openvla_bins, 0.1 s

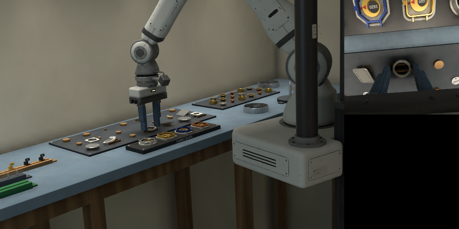R -65 30 1735, 7 97 23, -73 21 -66, 41. Camera 454, -6 -97 -23

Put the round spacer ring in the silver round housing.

128 128 128 128 128 128 75
